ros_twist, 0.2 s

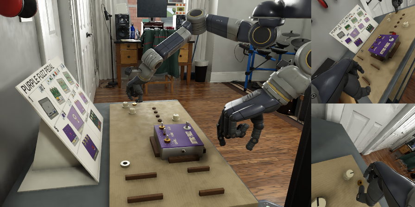R 579 -375 29, -1 2 -100, 50 -86 -3, 15, tips 17 26 107, 17 68 108, 6 44 74, -10 41 66, -21 39 59. L 397 225 131, 2 -1 -100, -91 42 -2, 28, tips 15 -17 124, 15 -76 125, 6 -43 74, -10 -40 66, -21 -39 59. Base. Camera 669 680 405, -17 -93 -34, -99 17 1

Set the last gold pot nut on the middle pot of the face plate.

right_twist: {linear: {x: 0.000, y: 0.001, z: -0.045}, angular: {x: 0.00, y: 0.00, z: 0.00}}
right_gripper: {position: 0.015}
right_thumb: {thumb_x: 0.000, thumb_y: 0.000, thumb_z: 0.000}
right_index: {index_x: 0.000, index_y: 0.000, index_z: 0.000}
right_middle: {middle_x: 0.000, middle_y: 0.000, middle_z: 0.000}
right_ring: {ring_x: 0.000, ring_y: 0.000, ring_z: 0.000}
right_little: {little_x: 0.000, little_y: 0.000, little_z: 0.000}
left_twist: {linear: {x: 0.000, y: 0.000, z: 0.000}, angular: {x: 0.00, y: 0.00, z: 0.00}}
left_gripper: {position: 0.027}
left_thumb: {thumb_x: 0.000, thumb_y: 0.000, thumb_z: 0.000}
left_index: {index_x: 0.000, index_y: 0.000, index_z: 0.000}
left_middle: {middle_x: 0.000, middle_y: 0.000, middle_z: 0.000}
left_ring: {ring_x: 0.000, ring_y: 0.000, ring_z: 0.000}
left_little: {little_x: 0.000, little_y: 0.000, little_z: 0.000}
cmd_vel: {linear: {x: 0.000, y: 0.000}, angular: {z: 0.00}}
